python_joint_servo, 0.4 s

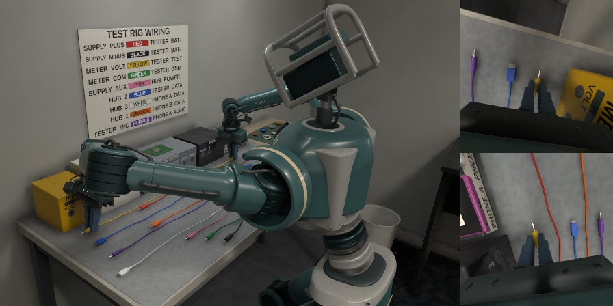R joints 112 46 -122 95 -83 80 -46, 492 -294 25, 1 -17 -99, -100 0 -1, 9. L joints 114 52 -125 92 -84 80 -54, 493 357 26, 0 17 -99, 100 1 1, 9. Torso joints 262. Base. Camera -299 853 611, 53 -76 -38, -81 -59 4
right.servo_j([1.954, 0.802, -2.127, 1.655, -1.454, 1.399, -0.796])
right.gripper.move(0.009)
left.servo_j([1.991, 0.915, -2.182, 1.608, -1.464, 1.391, -0.948])
left.gripper.move(0.009)
torso.move(0.262)
base.move(0.000, 0.000, 0.000)

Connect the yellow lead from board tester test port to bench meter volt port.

right.servo_j([2.018, 0.752, -2.049, 1.691, -1.407, 1.477, -0.912])
right.gripper.move(0.001)
left.servo_j([2.062, 0.955, -2.137, 1.635, -1.460, 1.460, -1.157])
left.gripper.move(0.000)
